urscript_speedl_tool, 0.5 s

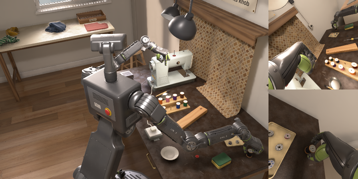R 616 1174 989, -1 100 0, 100 1 -7, 43, tips 15 18 124, 24 76 125, 6 76 125, -10 40 66, -21 39 59. L 171 873 1558, 28 95 -14, -87 31 38, 0, tips 21 -44 81, 18 -46 124, 6 -43 74, -10 -40 66, -22 -38 60. Base. Camera 1214, -4 57 82, 100 6 0

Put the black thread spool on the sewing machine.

speedl(in_tool([0.000, 0.000, 0.017, 0.00, 0.00, 0.00]), a=5) # right
rq_move(159) # right
set_thumb([0.000, 0.009, 0.000]) # right
set_index([0.000, -0.010, 0.000]) # right
set_middle([0.000, -0.008, 0.000]) # right
set_ring([0.000, 0.000, 0.000]) # right
set_little([0.000, 0.000, 0.000]) # right
speedl(in_tool([0.000, 0.000, 0.000, 0.00, 0.00, 0.00]), a=5) # left
rq_move(255) # left
set_thumb([0.000, 0.000, 0.000]) # left
set_index([0.000, 0.000, 0.000]) # left
set_middle([0.000, 0.000, 0.000]) # left
set_ring([0.000, 0.000, 0.000]) # left
set_little([0.000, 0.000, 0.000]) # left
set_base([0.000, 0.000, 0.000])
